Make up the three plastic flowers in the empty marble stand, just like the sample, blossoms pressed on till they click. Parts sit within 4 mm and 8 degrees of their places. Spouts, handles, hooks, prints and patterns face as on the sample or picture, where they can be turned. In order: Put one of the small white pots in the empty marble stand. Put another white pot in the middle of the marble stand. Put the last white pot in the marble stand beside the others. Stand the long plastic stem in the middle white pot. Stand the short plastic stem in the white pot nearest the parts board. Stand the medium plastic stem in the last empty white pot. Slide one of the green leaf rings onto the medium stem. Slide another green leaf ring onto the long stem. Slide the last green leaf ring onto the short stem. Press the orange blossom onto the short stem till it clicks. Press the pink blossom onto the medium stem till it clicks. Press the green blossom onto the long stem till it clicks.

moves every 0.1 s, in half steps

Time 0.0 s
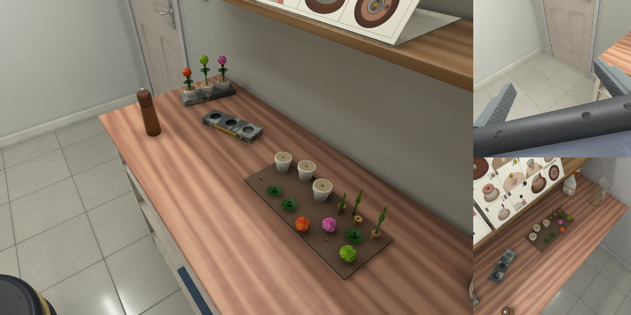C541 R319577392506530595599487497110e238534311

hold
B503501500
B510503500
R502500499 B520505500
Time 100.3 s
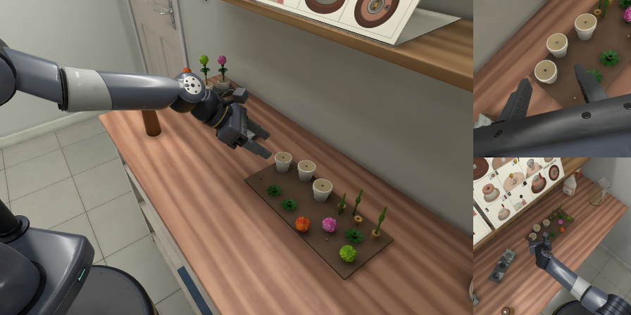C541 R513618394576566498498500400061e403543353

R515512498
R512510498
hold
hold
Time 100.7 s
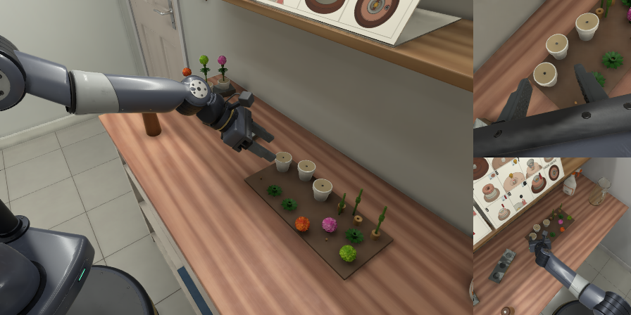C541 R515620394575566499498500400061e406544354

hold
R488490500
R481484499
R484486500
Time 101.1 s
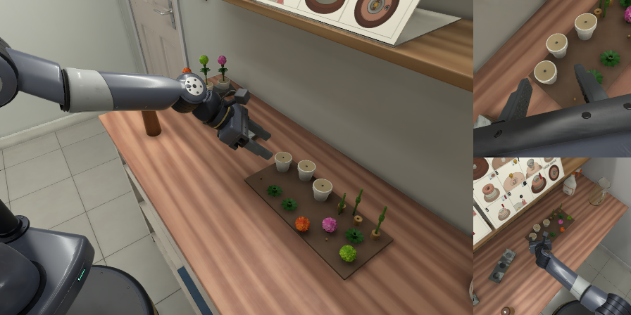C541 R513618394575566499498500400061e404543353

R496496500
R509506500
R515512498
R511510499
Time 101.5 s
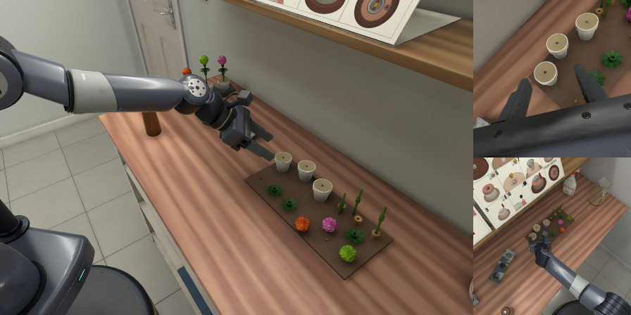C541 R515620394575566498498500400061e405544353

R503502498
hold
hold
R490490499
R481484499
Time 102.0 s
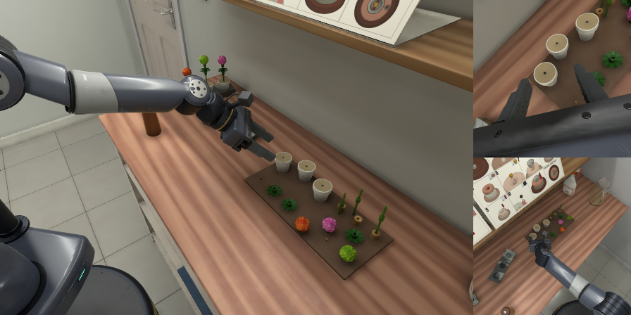C541 R514619394575566498498500400061e405544353

R484486500
R495496498
R508506498
R517512497
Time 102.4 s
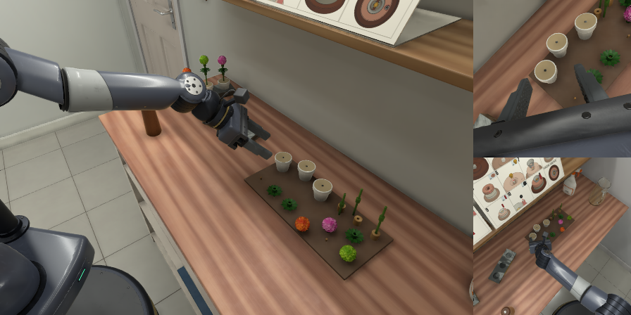C541 R513618394575566499498500400061e404543353

R512510498
hold
hold
R488490500
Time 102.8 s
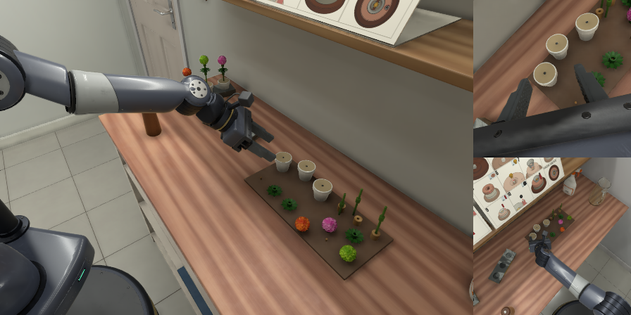C541 R515620394575566499498500400061e406544354

R481484499
R486486499
hold
R507506501
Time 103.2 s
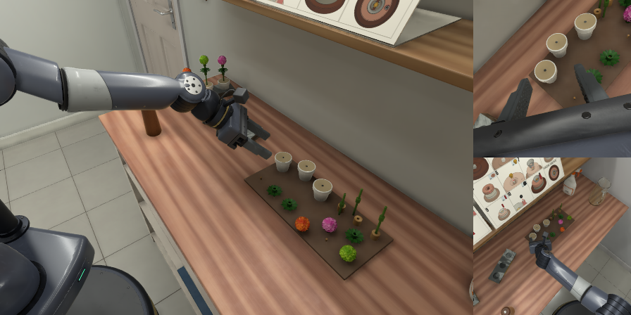C541 R512618394575566499498500400061e403543353

R515512498
R512510498
hold
R499498498499500498500
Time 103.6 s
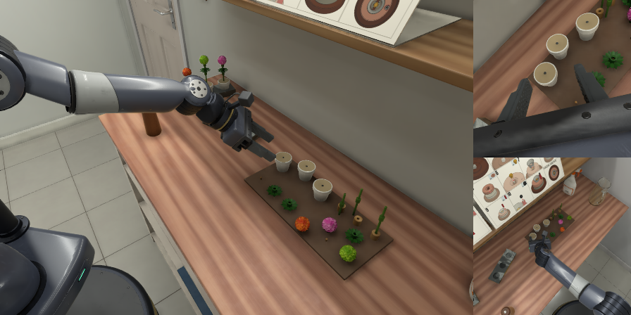C541 R515620394575566499498500400061e406544354

hold
R497498499500500500500
hold
R499498498
R497498499
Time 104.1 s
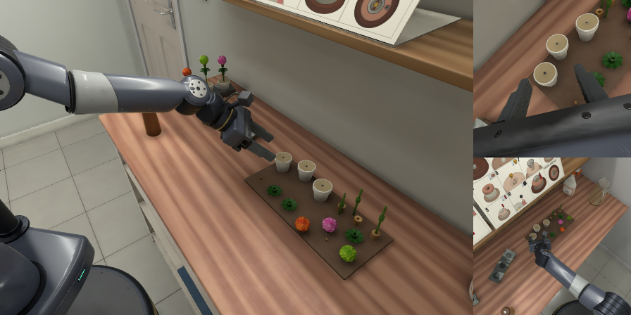C541 R515620394576566498498500400061e406544354

R490490499
R483484498
R486486499
R496496500
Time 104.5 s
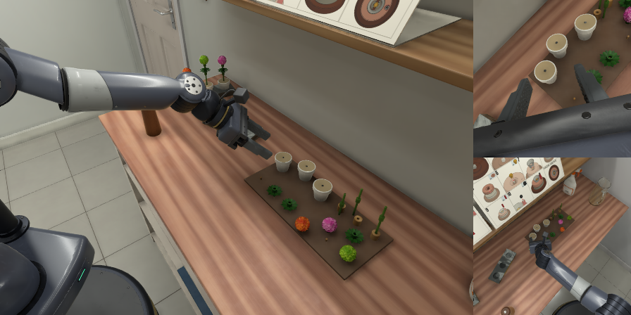C541 R513618394576565498498500400061e403543353

R508508498
R515514498
R512510498
hold
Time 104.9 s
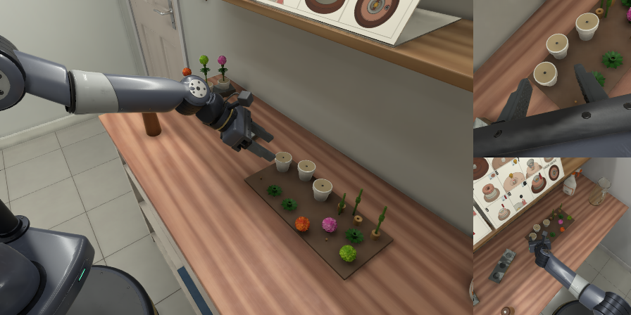C541 R515620394575566498498500400061e406544354

hold
hold
R488490500
R481482499
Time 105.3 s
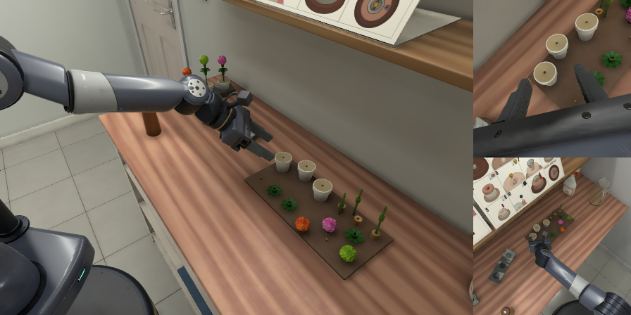C541 R514619394576566498498500400061e405544353

R484484500
R495496498
R508506498
R517512497
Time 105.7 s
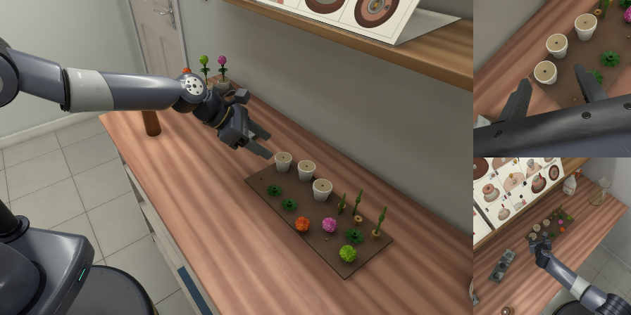C541 R514619394576566498498500400061e404543353

R512510498
hold
hold
hold
R488490500
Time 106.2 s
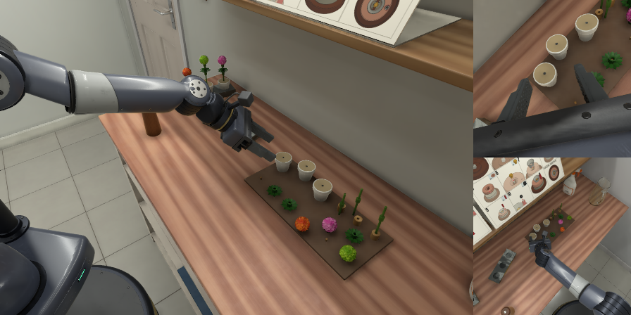C541 R515620394576566498498500400061e406544354

R482484501
R484486500
R496496500
R508506498
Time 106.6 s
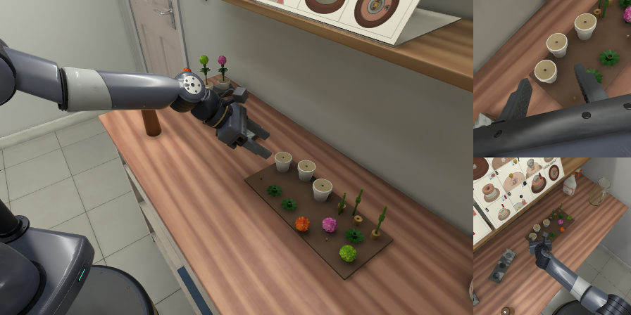C541 R512618394576565498498500400061e403543353

R517514497
R512510498
hold
hold
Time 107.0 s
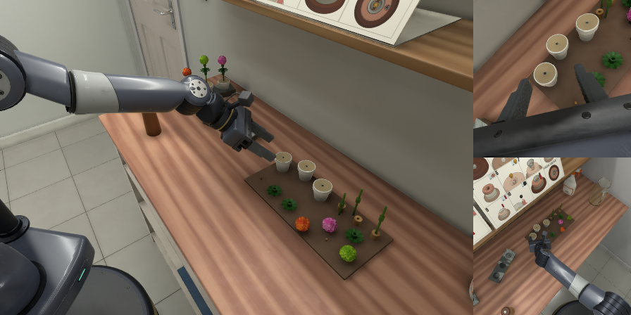C541 R515620394575566498498500400061e406544354

hold
R490490499
R481484499
R484486500
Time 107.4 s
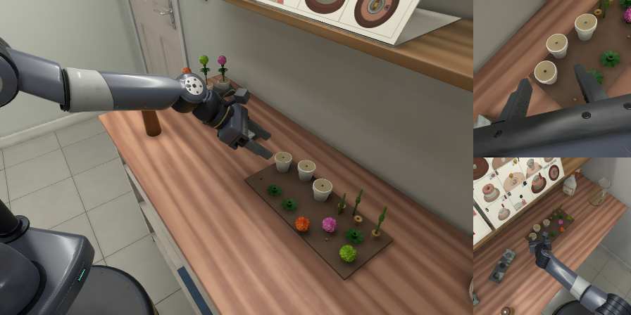C541 R513618394576565498498500400061e404543353

R496496500
R508506498501500502500
R517514497
R512510498
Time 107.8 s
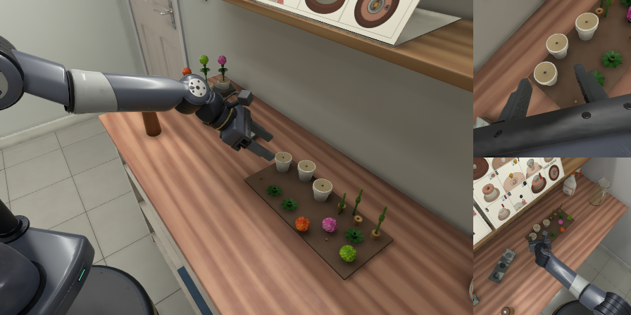C541 R515620394575566498498500400061e405544353

hold
hold
hold
R490490499
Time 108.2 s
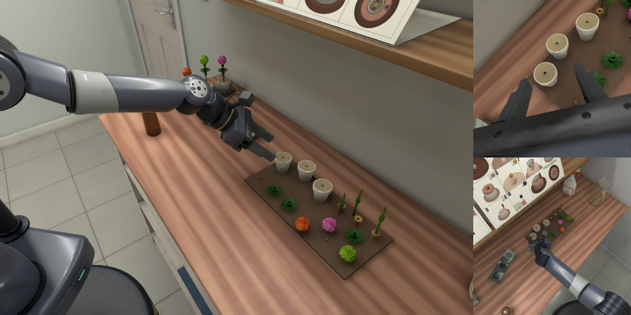C541 R515620394575566498498500400061e406544354

R481484499
R484486500
R495498498
R508508498
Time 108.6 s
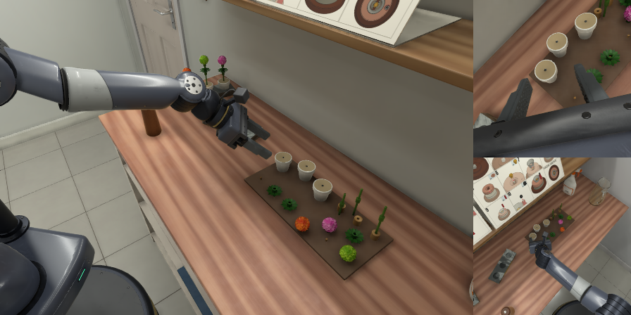C541 R513618394575566499498500400061e403543353

R517512497
R512510498
hold
hold
hold
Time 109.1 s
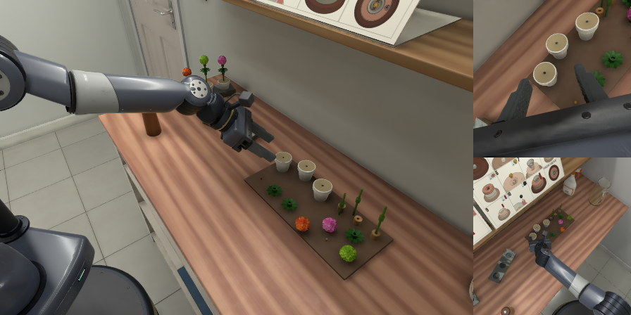C541 R515620394575566498498500400061e406544354

R488490500
R481482499
R486484499
R496496500499500498500
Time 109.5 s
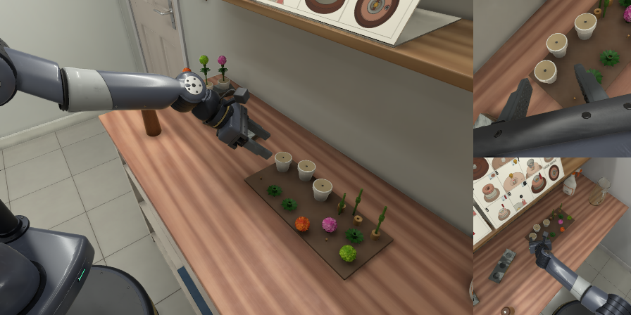C541 R512618394575566499498500400061e403543353

R507506501
R515512498
R512510498
hold
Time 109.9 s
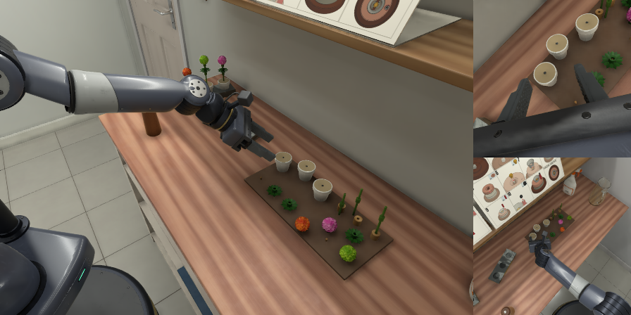C541 R515620394575566498498500400061e406544354

hold
hold
R489490497
R480482497
hold
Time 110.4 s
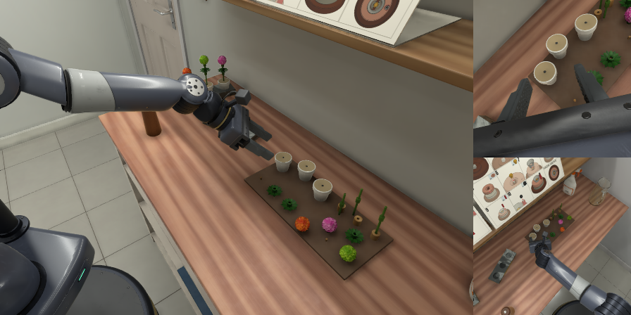C541 R513618394576565498498500400061e404543353

hold
R508506498
R515512498
R512510498
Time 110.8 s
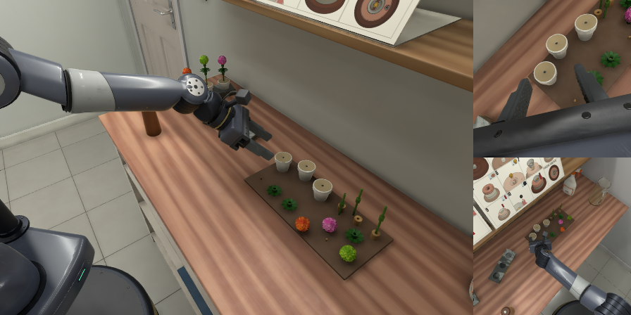C541 R514619394576565498498500400061e405544353

hold
R499498498
hold
R497498499
R488490500
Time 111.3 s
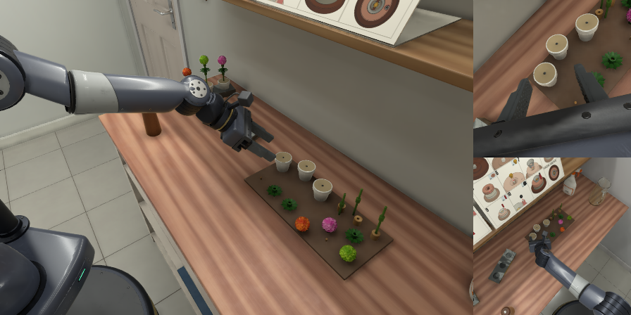C541 R515620394576565498498500400061e406544354

R481484499
R486486499
R496496500501500502500
R508506498
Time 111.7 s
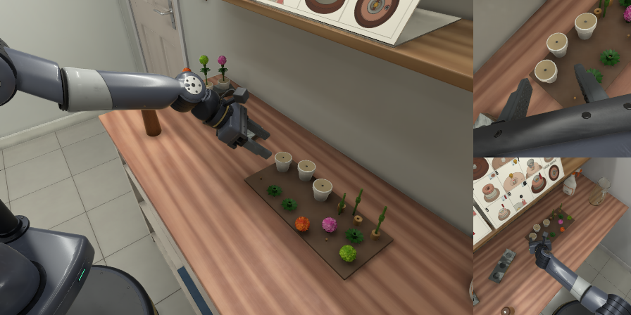C541 R513618394575566498498500400061e403543353

R517512497
R512510498
hold
hold
hold
